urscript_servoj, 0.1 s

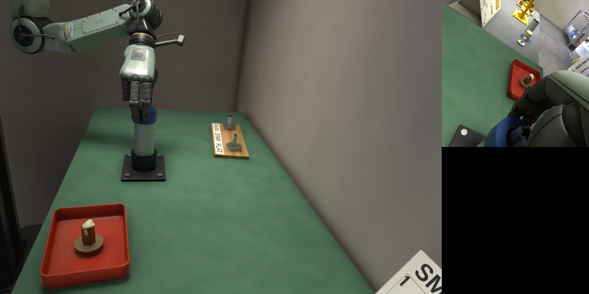R joints 30 -5 117 -38 -101 70, 346 -288 951, 0 -1 -100, -35 -94 1, 57, tips 19 17 149, 31 93 150, 8 93 150, -14 51 67. Torso joints 783. Camera 208 -1134 1245, 36 84 -41, 93 -35 10
servoj([0.5159, -0.0870, 2.0348, -0.6557, -1.7692, 1.2170])
rq_move(130)
set_thumb([0.019, 0.017, 0.149])
set_index([0.031, 0.093, 0.150])
set_middle([0.008, 0.093, 0.150])
set_ring([-0.014, 0.051, 0.067])
set_torso([0.783])

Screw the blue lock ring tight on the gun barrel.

servoj([0.5007, -0.0210, 1.9673, -0.6952, -1.9060, 1.3842])
rq_move(129)
set_thumb([0.020, 0.018, 0.149])
set_index([0.031, 0.094, 0.150])
set_ring([-0.014, 0.051, 0.068])
